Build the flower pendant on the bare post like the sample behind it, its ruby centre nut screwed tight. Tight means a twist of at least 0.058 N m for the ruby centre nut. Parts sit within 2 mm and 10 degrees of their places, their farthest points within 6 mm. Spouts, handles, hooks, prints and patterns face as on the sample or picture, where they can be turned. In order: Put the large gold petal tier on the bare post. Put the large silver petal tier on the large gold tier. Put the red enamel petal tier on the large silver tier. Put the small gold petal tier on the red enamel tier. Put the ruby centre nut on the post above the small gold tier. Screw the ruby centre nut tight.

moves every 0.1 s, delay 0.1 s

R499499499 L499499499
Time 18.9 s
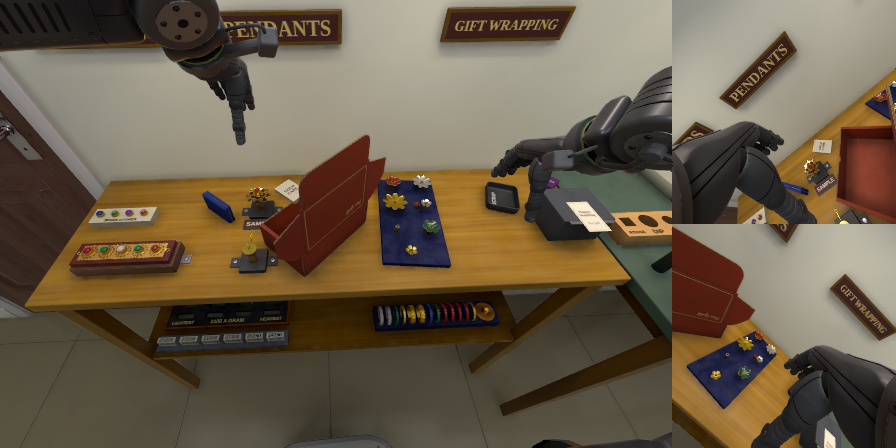C549 R569575333500600500490500600081t513490603i518589604m503590605r489590602l476588586e626542259 L465556352500600500510500400081t513510603i518411604m503410605r489410602l476412586e408507280

B501497500
B503489500
L500500499 B507477500
B511466500
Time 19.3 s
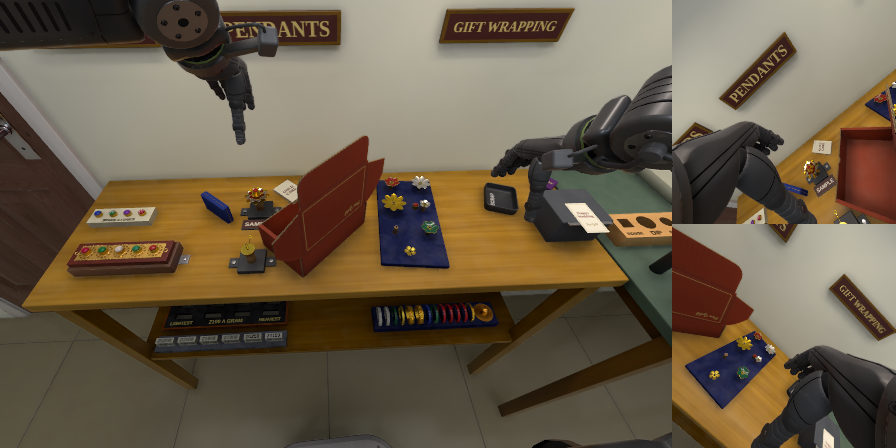C549 R569575333500600500490500600081t513490603i518589604m503590605r489590602l476588586e627542259 L465556353500600500510500400081t513510603i518411604m503410605r489410602l476412586e409507280

B514456499
B516448499
B518442499
B519439500
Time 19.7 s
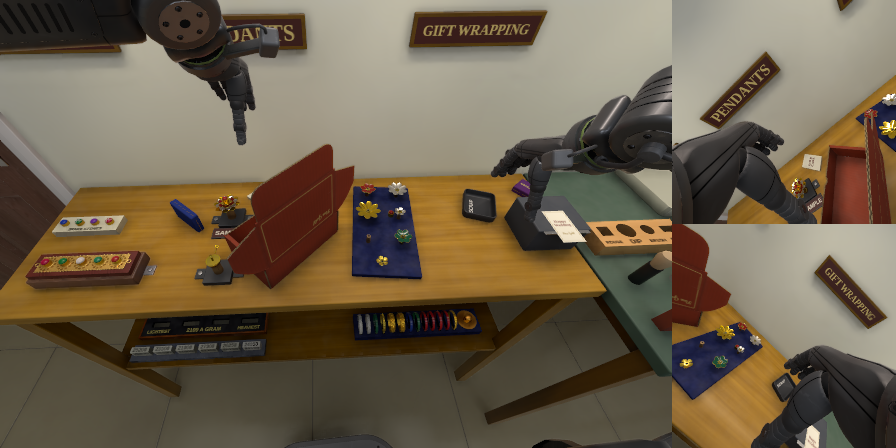C549 R569575333500600500490500600081t513490603i518589604m503590605r489590602l476588586e624542258 L465556353500600500510500400081t513510603i518411604m503410605r489410602l476412586e406507279

B519439500
B518440500
R499499498 B517443499
B516449499
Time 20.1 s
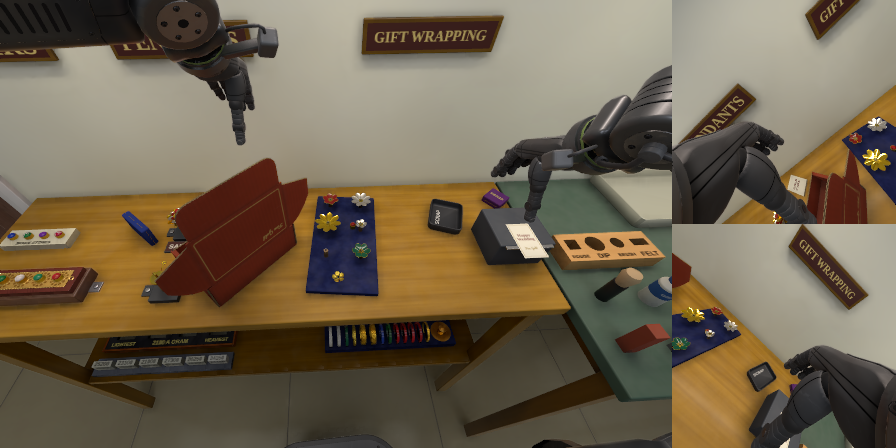C549 R568575333500600500490500600081t513490603i518589604m503590605r489590602l476588586e623542257 L465556352500600500510500400081t513510603i518411604m503410605r489410602l476412586e405507278

B514457499
B510467500
B507478500
B503490500
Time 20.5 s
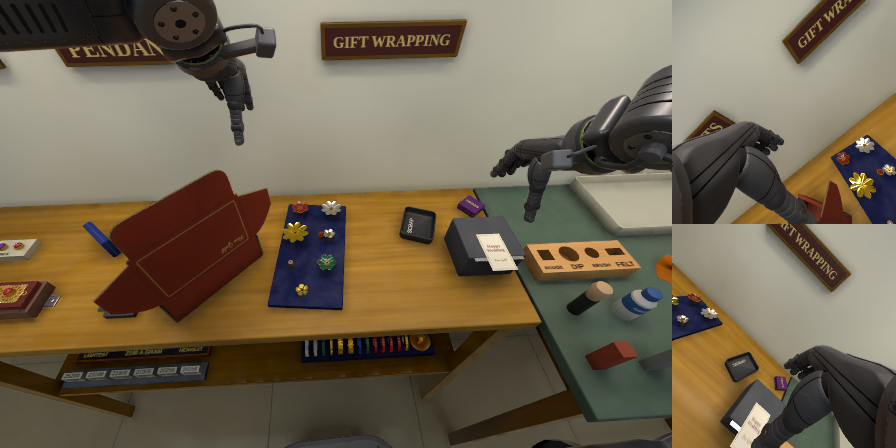C549 R568575333500600500490500600081t513490603i518589604m503590605r489590602l476588586e624542258 L464556352500600500510500400081t513510603i518411604m503410605r489410602l476412586e405507278

hold
hold
hold
hold
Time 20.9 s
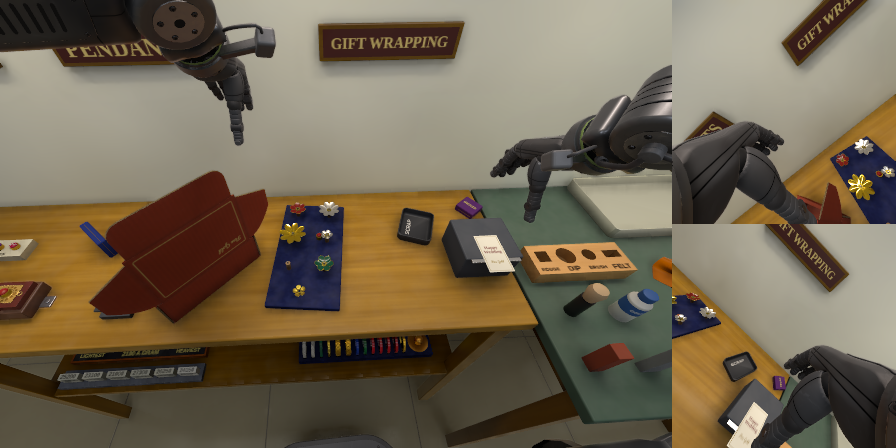C549 R568575333500600500490500600081t513490603i518589604m503590605r489590602l476588586e627542259 L464556352500600500510500400081t513510603i518411604m503410605r489410602l476412586e408507280

hold
hold
L499499498
hold
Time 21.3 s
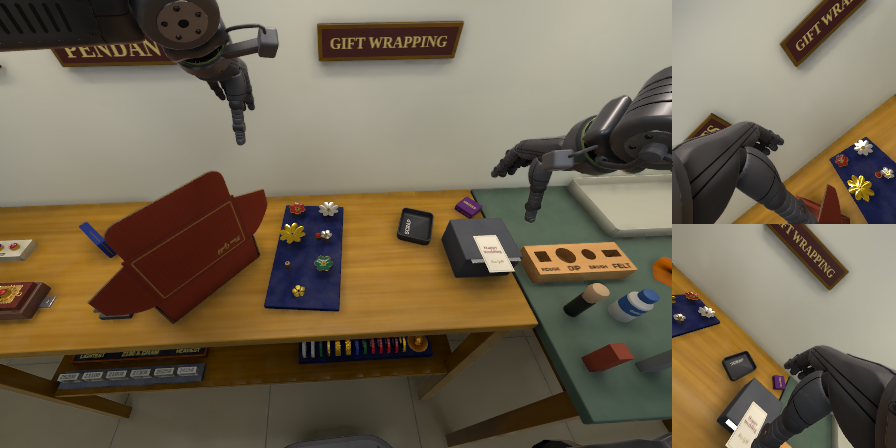C549 R569575333500600500490500600081t513490603i518589604m503590605r489590602l476588586e626542259 L465556352500600500510500400081t513510603i518411604m503410605r489410602l476412586e408507280

hold
hold
hold
L495499501500501500500t500496501i500504501m500504500r500505500l500503502
L490499502500503500500t500490501i500510501m500510500r500510500l500507504
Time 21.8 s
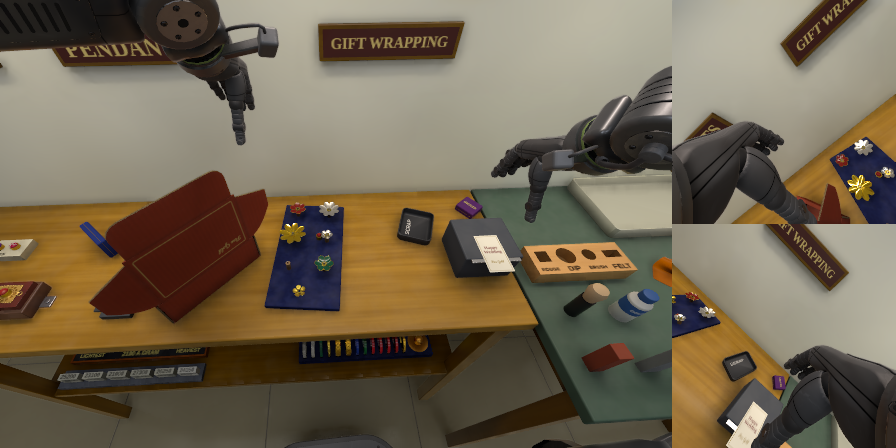C549 R569575333500600500490500600081t513490603i518589604m503590605r489590602l476588586e626542259 L465556352500600500510500400081t513510603i518411604m503410605r489410602l476412586e408507280

L479499507500508500500t500489501i500512501m500512500r500512500l500509504
L470499511500512500500t500487500i500512500m500512500r500512500l501510504
L462499514500518500500t500489500i500511500m500512500r500512500l501509503
L458499515500521500500t500489500i500511500m500512500r500511500l500510502
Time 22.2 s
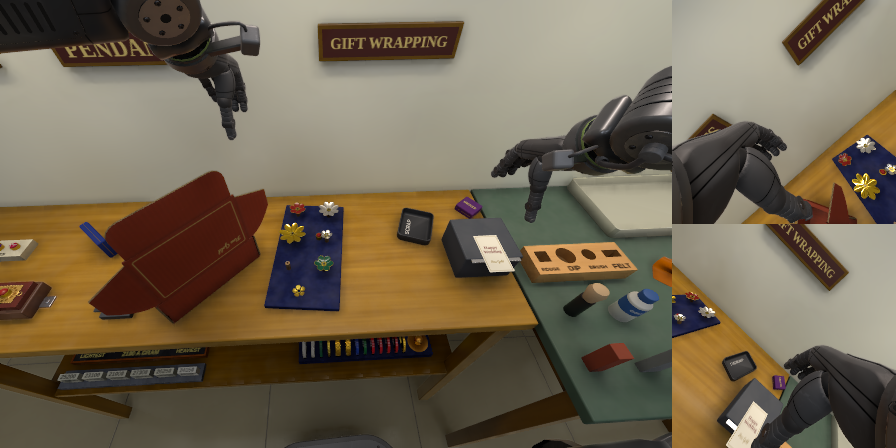C549 R569575333500600500490500600081t513490603i518589604m503590605r489590602l476588586e626542259 L460556354500600500503500400064t513499605i518423606m503422605r490422602l477421590e404510279

L458500516501524500500t500489500i500505500m500504500r500506500l500507501
L460502515501525499500t500498500i500501500m500501500r500501500l500502500
L462507514501526500500t500496500i500503500m500502500r500502500l500502500e483524498
L464513513501526500500t501483497i500511499m500507499e487524501
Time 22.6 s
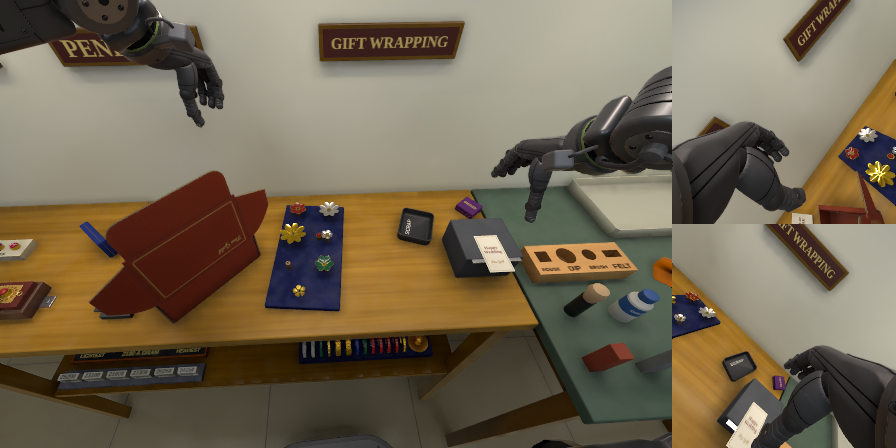C549 R569575333500600500490500600081t513490603i518589604m503590605r489590602l476588586e627542259 L447556360500600500478500402043t513487605i518432606m503431605r490432602l477431592e396518277

L469522512501526500500t500499500i500502500m500502500l500501500
L474530509501525500500t500503500m500501500
L483542506500525500500
L490552502500523500500
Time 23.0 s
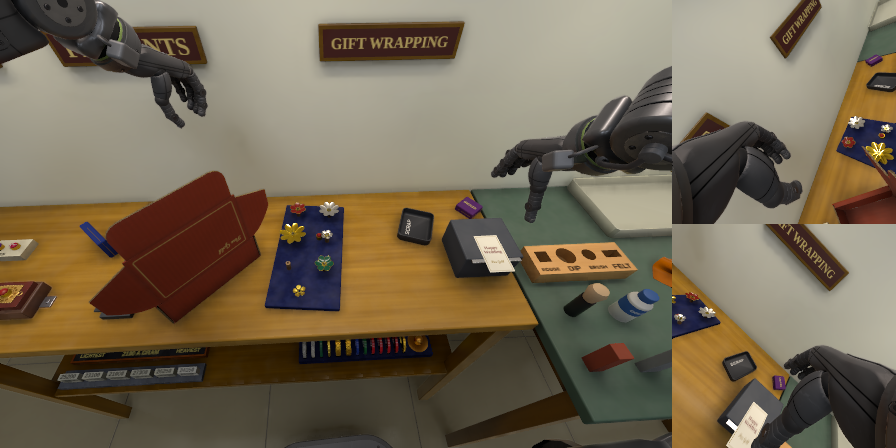C549 R569575333500600500490500600081t513490603i518589604m503590605r489590602l476588586e627542259 L437562364500600500452500413035t513483604i518436605m503434605r490433602l477431592e392526277

L496562500500517500500e496533507
L500569498e496530504
L501573497501504500500l500501500e497529504
L502575496e499528505
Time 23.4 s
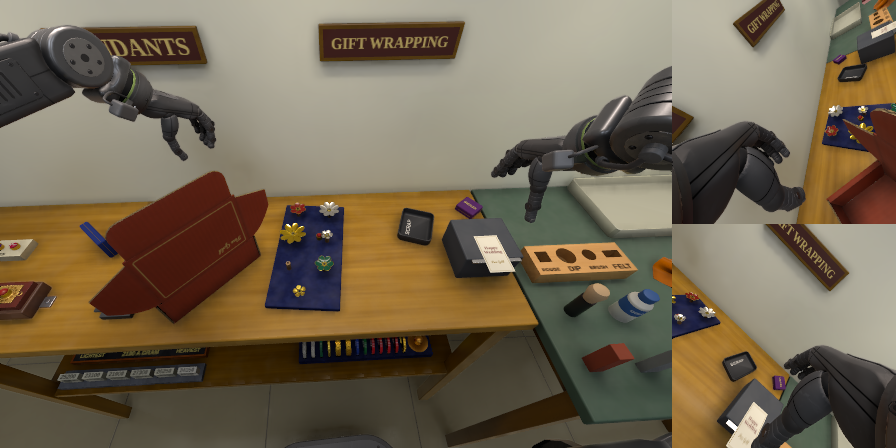C549 R569575333500600500490500600081t513490603i518589604m503590605r489590602l476588586e627542259 L435580365500600500434500425040t513487604i518434606m503434605r490434602l477431592e391536279

L501573496
L501569497
L501560498
L500551498
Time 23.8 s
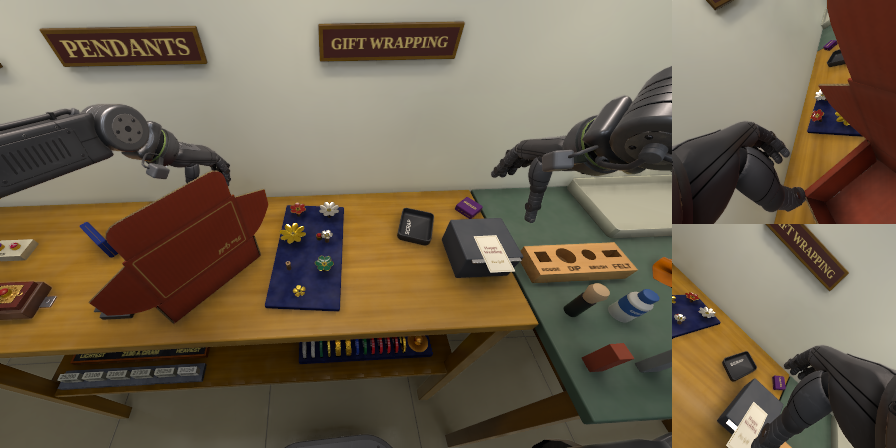C549 R569575333500600500490500600081t513490603i518589604m503590605r489590602l476588586e627542259 L435604364500600500434500425040t513487604i518434606m503434605r490434602l477432592e390546281

L500539498
L500529498
L500521499
L500515499
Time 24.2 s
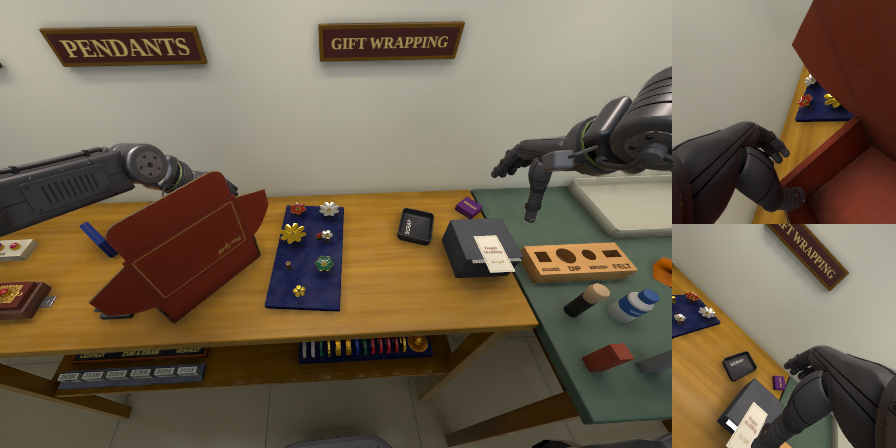C549 R569575333500600500490500600081t513490603i518589604m503590605r489590602l476588586e627542259 L435619364500600500434500425040t513487604i518434606m503434605r490434602l477432592e391553282

L500509499
L500504499
L500501499
hold
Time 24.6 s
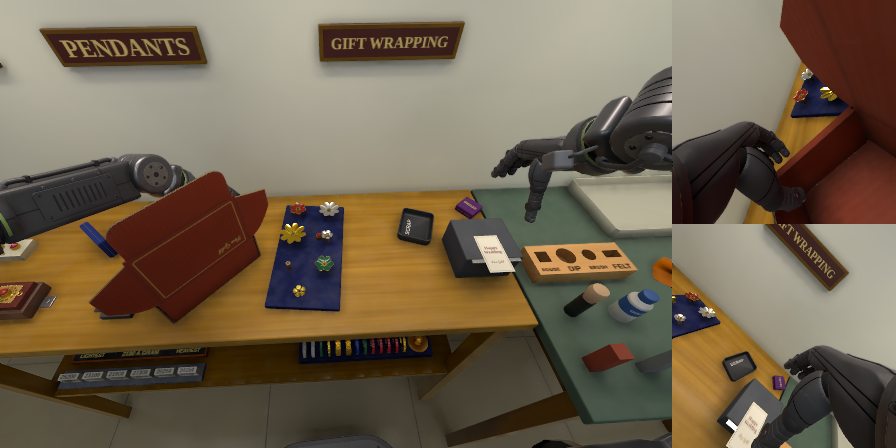C549 R569575333500600500490500600081t513490603i518589604m503590605r489590602l476588586e627542259 L435623364500600500434500425040t513487604i518434606m503434605r490434602l477432592e392555282

hold
hold
hold
L500499498
hold
L499498498
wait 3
Lt500497500i500503500m500503500r500503500l500502500
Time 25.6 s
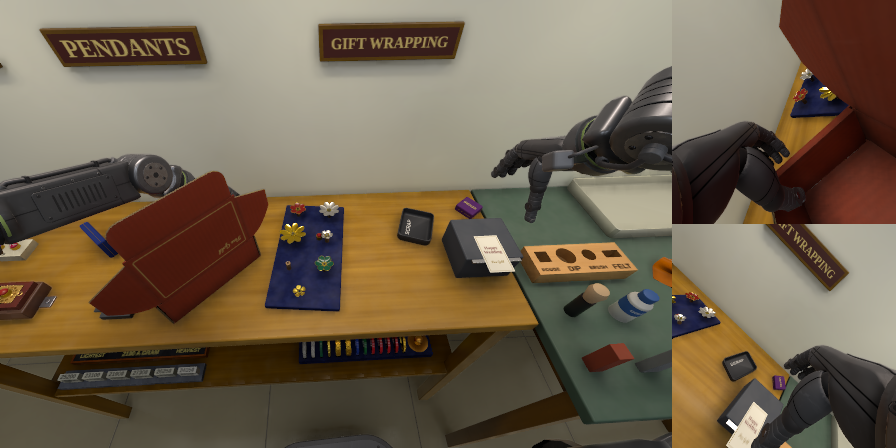C549 R569575333500600500490500600081t513490603i518589604m503590605r489590602l476588586e627542259 L435623364500600500434500425040t513487604i518434606m503434605r490434602l477432592e392555282

Lt500495500i500506500m500505500r500505500l500504500
Lr500505500
Lt500496500i500506500m500505500r500505500l500504500
Lt500496500i500506500m500505500r500505500l500504500
Lt500496500i500506500m500505500r500505500l500504500
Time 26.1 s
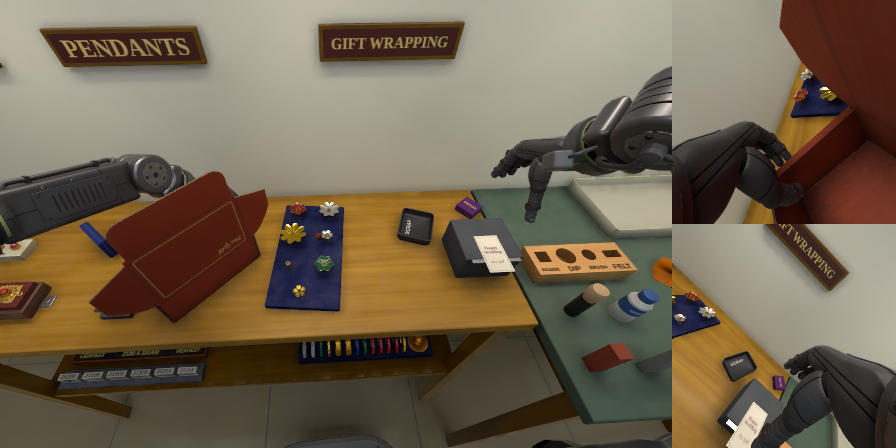C549 R569575333500600500490500600081t513490603i518589604m503590605r489590602l476588586e627542259 L435623364500600500434500425029t513482604i518441606m503440605r490440602l477437592e392555282

Lt500496500i500506500m500505500r500505500l500504500
Lt500496500i500506500m500505500r500505500l500505500
Lt500496500i500506500m500505500r500505500l500505500
Lt500496500i500506500m500505500r500505500l500505500
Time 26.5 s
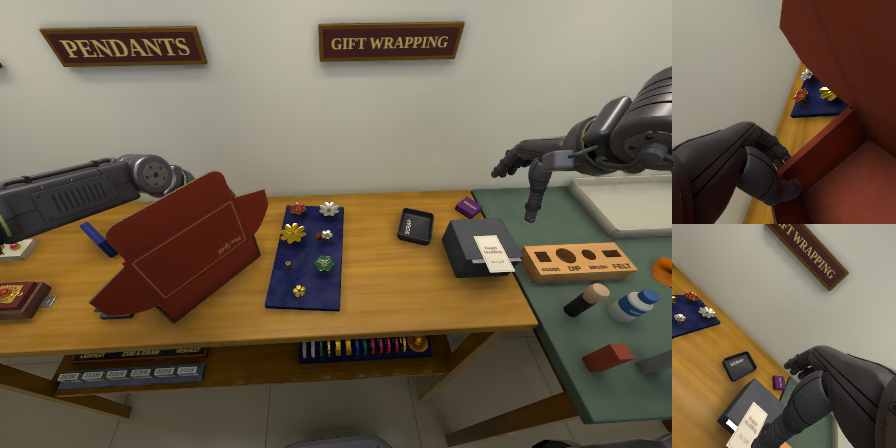C549 R569575333500600500490500600081t513490603i518589604m503590605r489590602l476588586e627542259 L435623364500600500434500425018t513478605i518448606m503446605r490446602l477442592e392555282

Lt500496500i500506500m500505500r500505500l500506500
Lt500495500i500507500m500505500r500505500l500506500
Lt499495500i500502499m500505500r500505500l500506500
Lt499495500m500505500r500505500l500506500
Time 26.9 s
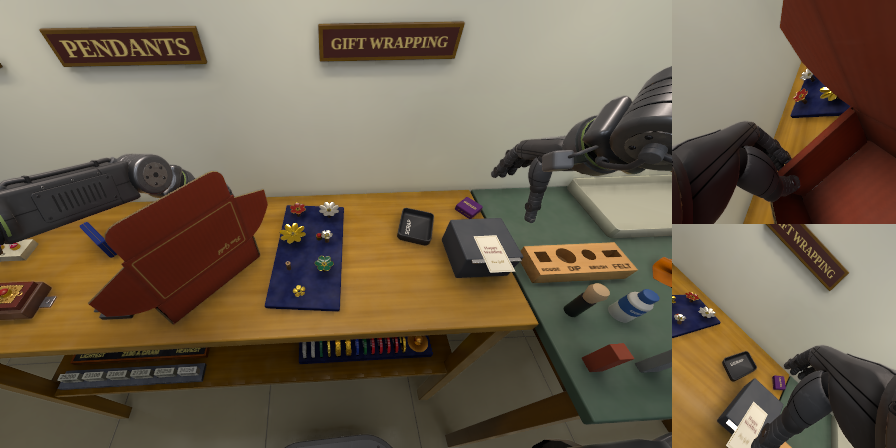C549 R569575333500600500490500600081t513490603i518589604m503590605r489590602l476588586e626542259 L435622364500600500434500425008t513473605i518453607m503452605r490452602l477449592e392555282

Lt499500500r500505500l500506500
Lt500494498i500507498m500501499r500502499l500508500
Lt501492497i499508498r500502499
Li499507499m500501499r500502499
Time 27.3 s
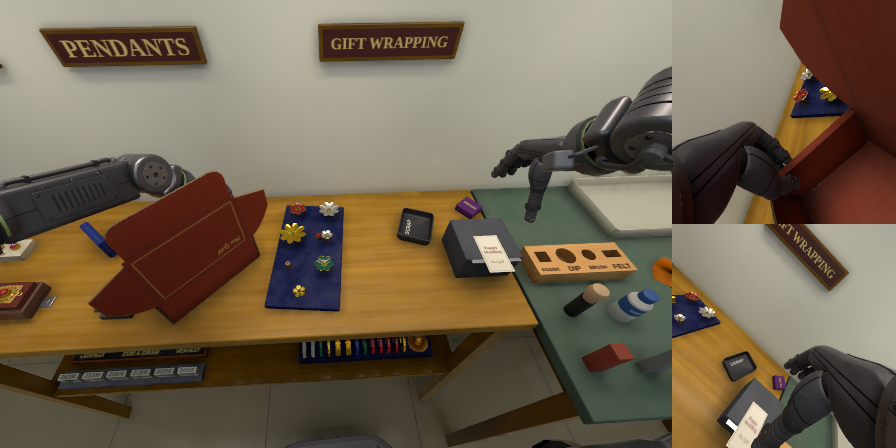C549 R569575333500600500490500600081t513490603i518589604m503590605r489590602l476588586e626542259 L435622364500600500434500425007t512473605i518454606m503454606r489454603l476457592e392555282

Lt501492498m500502499r500501499
hold
Lr501502499
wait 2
L499500499
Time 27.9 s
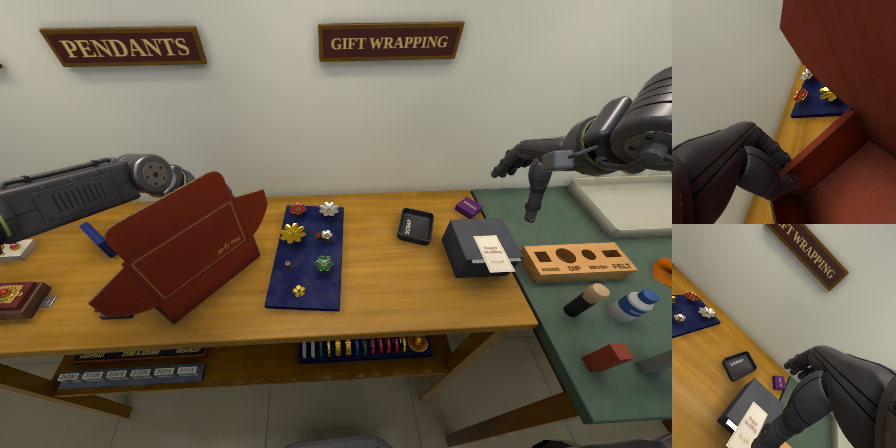C549 R569575333500600500490500600081t513490603i518589604m503590605r489590602l476588586e626542259 L435622364500600500434500425006t513473605i517454606m503453605r490454602l476459592e392555282

L498500500
L497500502500499500500
L495500504500497500500e504498505
L494500507500494500500
L492500509500491500500i500506498r500501500
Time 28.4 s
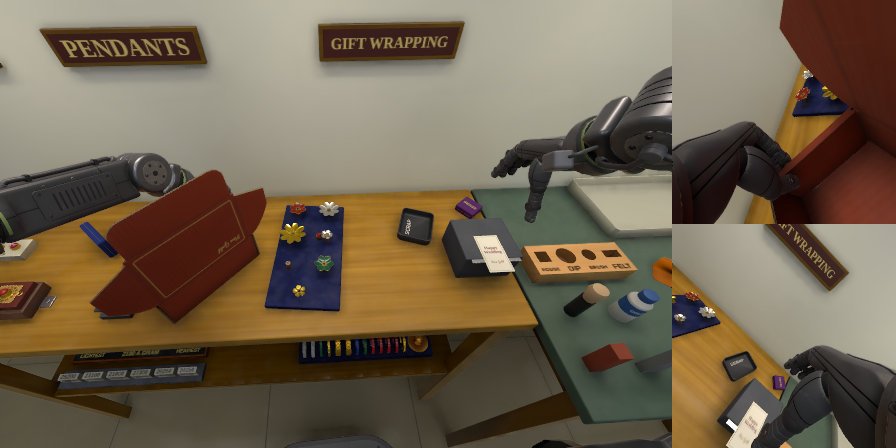C549 R569575333500600500490500600081t513490603i518589604m503590605r489590602l476588586e626542259 L434622365500600500435500424006t513473605i517455606m503454605r490454602l476459592e392555283

L492500510500489500500
L491500510500487500500
L491500510500486500500
L490500510500486500500
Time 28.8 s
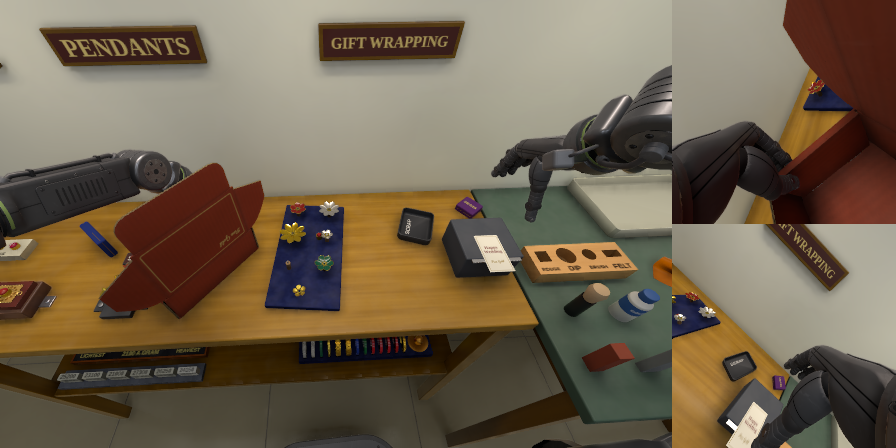C549 R569575333500600500490500600081t513490603i518589604m503590605r489590602l476588586e626542259 L432622368500600500445500417006t513473605i518455606m503454605r490454603l476459592e393553284

L490500510501486500500
L491500510501487500500
L492500509500489501500
L493500508500491501500
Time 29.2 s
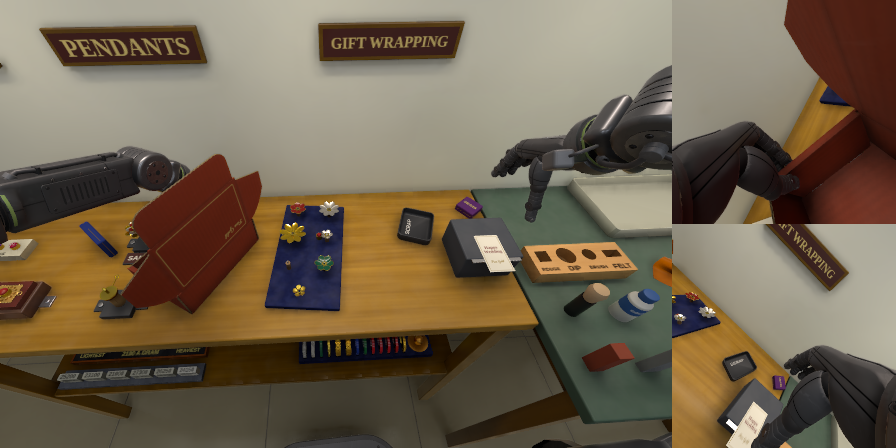C549 R569575333500600500490500600081t513490603i518589604m503590605r489590602l476588586e626542259 L429622372501600500458500409006t513473605i518455606m503454605r490454603l476459592e395552285

L494500506
L496500503500497500500
hold
hold
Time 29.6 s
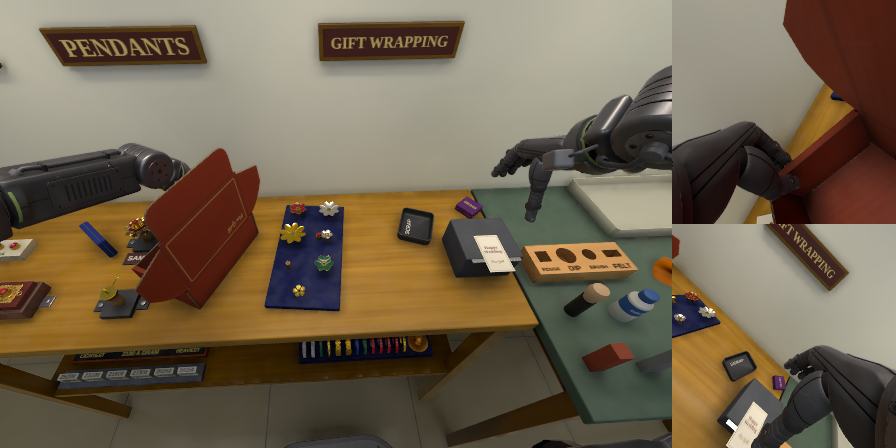C549 R569575333500600500490500600081t513490603i518589604m503590605r489590602l476588586e626542259 L427622374500600500464500407006t513473605i518455606m503454605r490454603l476460592e396551287

L499500499
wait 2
Lt501496499i500502499m500501500
Lt499500500i500501500m500501500r500499500
Lt500501500i500499500m500499500l500499500
Lt500502500i500498500m500498500r500498500l500498500
Lt500502500i500496501m500497500r500497500l500497500
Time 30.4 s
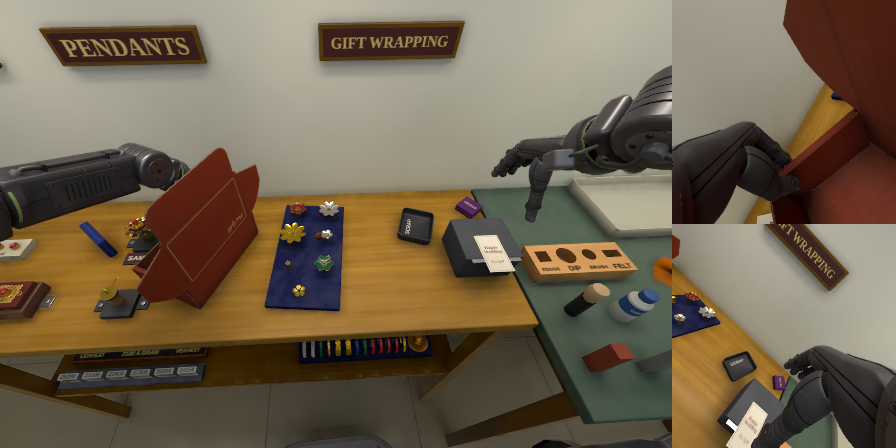C549 R569575333500600500490500600081t513490603i518589604m503590605r489590602l476588586e626542259 L427622374500600500464500407008t512475605i518455606m503454605r490453603l476459592e396551287

Lt500503500i500495500m500496500r500496500l500496500
Lt500507499i500485498m500491500r500490500l500487500
Lt500509499i500485499m500488500r500490499l500482500
Lt500505499i500488499r500491499l500485500
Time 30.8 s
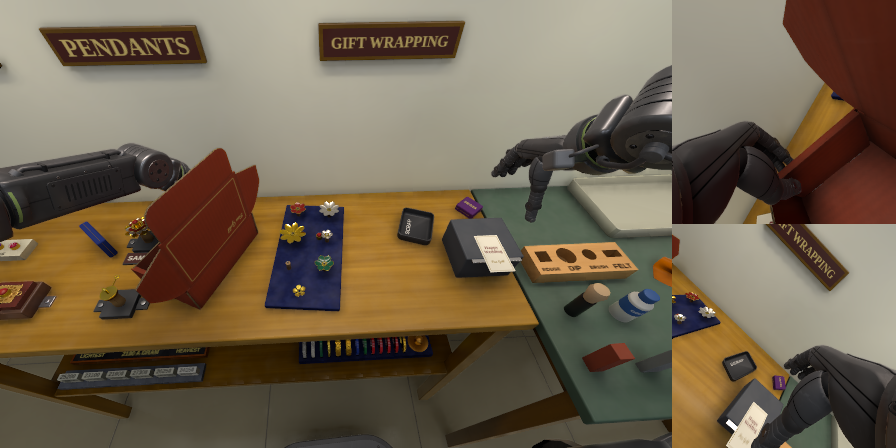C549 R569575333500600500490500600081t513490603i518589604m503590605r489590602l476588586e627542259 L427622374500600500464500407016t512478605i518451606m503449605r490449603l476454592e396551286

Lt500501500r500494500
Ll501495499
Lr500498500
hold
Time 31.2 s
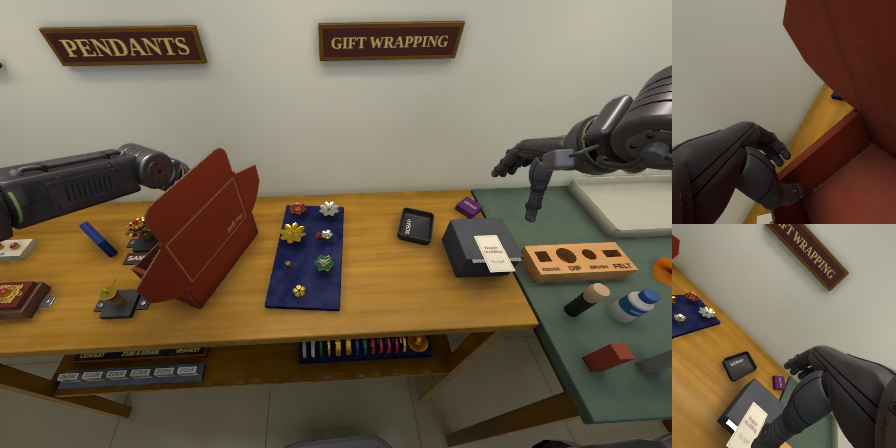C549 R569575333500600500490500600081t513490603i518589604m503590605r489590602l476588586e627542259 L427622374500600500464500407031t512483604i518439605m503439606r490439602l477438592e396551286

Ll500499500
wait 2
L500496499t500505500i500495500m500495500r500495500l500495500
L500491499t500511500i500490500m500489500r500489500l500489500
L500486499t500515500i500486500m500485500r500486500l500489500
L500481498r500489500e499488498
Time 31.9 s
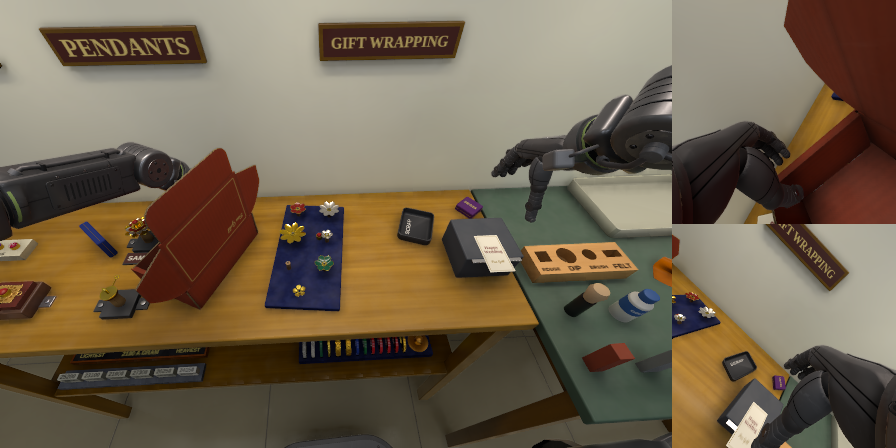C549 R569575333500600500490500600081t513490603i518589604m503590605r489590602l476588586e627542259 L427622374500600500464500407035t512484605i518436605m503437606r490436602l477434592e396551286

L499473497
L499463495l500498499
L498451490l500497499
L497442485500499500500l500498499
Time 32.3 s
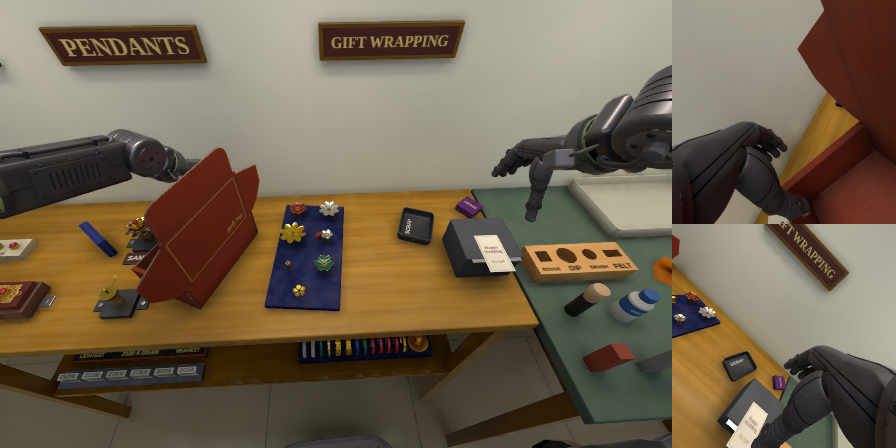C549 R569575333500600500490500600081t513490603i518589604m503590605r489590602l476588586e626542259 L427614374500600500464500407061t512498605i518424605m503424606r489423602l477425591e395546285

L495435480500496500500e485467478
L494431477500492500500e486463475
L494429475500487500500l500501501
L495429474500484500500
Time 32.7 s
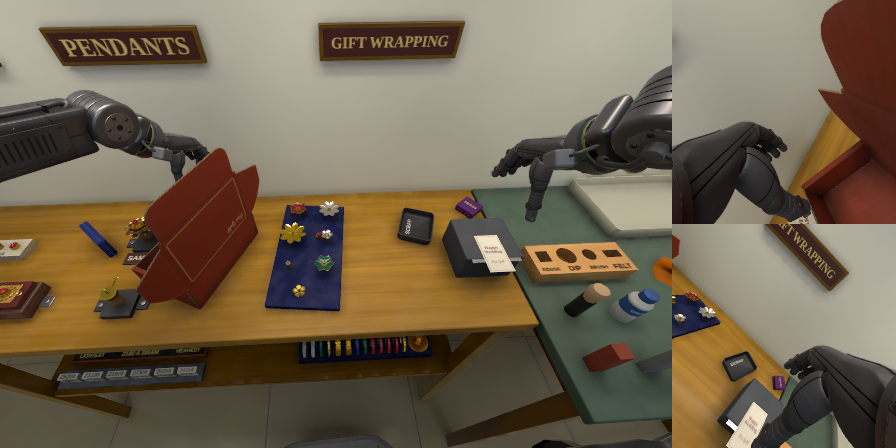C549 R569575333500600500490500600081t513490603i518589604m503590605r489590602l476588586e627542259 L426595369500600500467500406062t512498605i518424605m503424606r489423602l477423591e390537278

L498429474500481500500
L504431474500479500500l500499500
L515439476499478500500e507466489
L528449479499477500500e515464497
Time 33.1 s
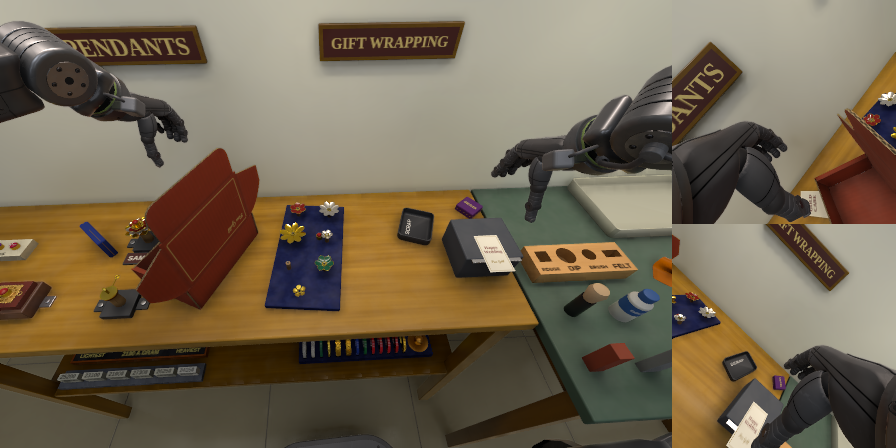C549 R569575333500600500490500600081t513490603i518589604m503590605r489590602l476588586e627542259 L425572361500600501486501401062t512498605i518424605m503424606r489423602l477424591e387526270

L544463484499477500500e526464509
L556475488500476500500e535465518
L565487491500475500500e545468526
L569494493500475500500e554469530
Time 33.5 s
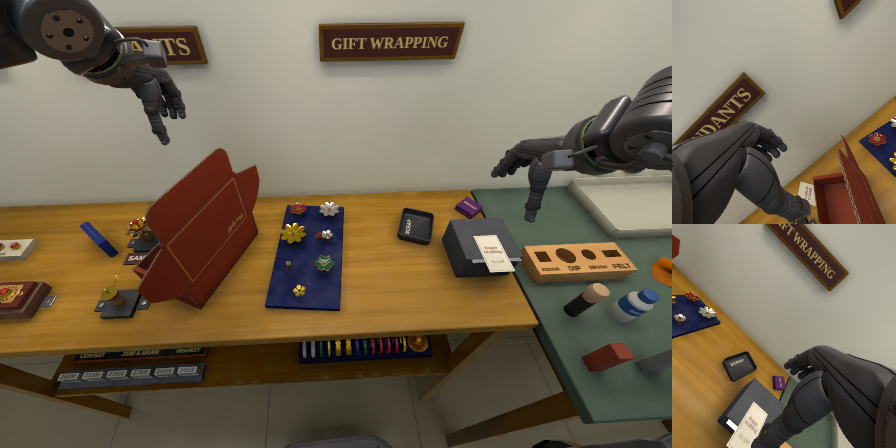C549 R569575333500600500490500600081t513490603i518589604m503590605r489590602l476588586e627542259 L436559355500600500511500401062t512498605i518424605m503424606r489423602l477423591e393515271

L571500494500475500500e566466529
L572504495500475500500e576465525
L567512495501477500500e578472522
L559522495501479500500e571485522
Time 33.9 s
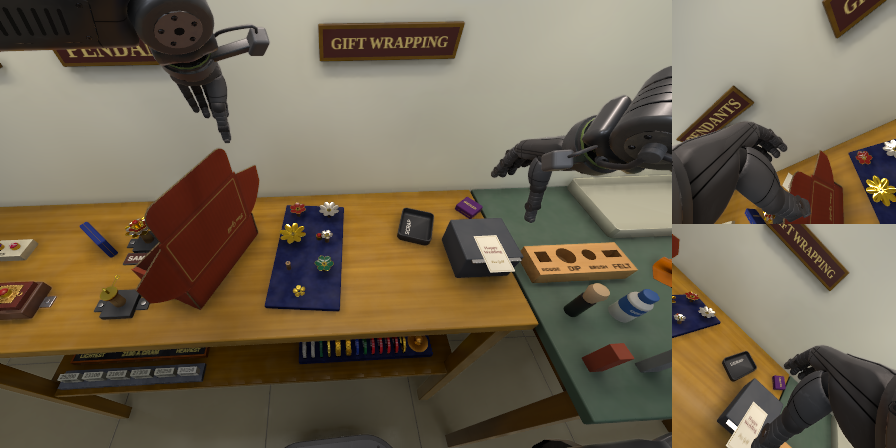C549 R569575333500600500490500600081t513490603i518589604m503590605r489590602l476588586e626542259 L459558354500600500538500408062t512498605i518424605m503424606r489423602l477423591e412504280

L544535496501482500500e555500522
L528545497500484499500e541511523
L514548498500487499500e528516520
L505544499500490499500
